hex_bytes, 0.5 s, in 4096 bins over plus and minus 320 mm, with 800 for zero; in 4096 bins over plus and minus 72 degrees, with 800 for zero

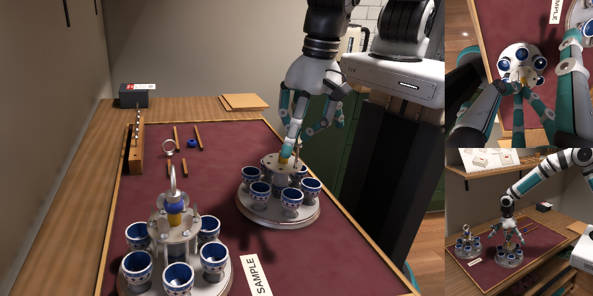R 163 237 552, -5 100 4, -72 -6 70, 4, tips 0 -9 146, 103 -34 137, 6 8 147, -7 8 147, -99 -33 139. Base. Camera 431, 2 45 89, 100 -4 0

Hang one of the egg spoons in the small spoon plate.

7FD7F491F81C811783FFF8008067FE8008008008008008007F3803803800800800800800800
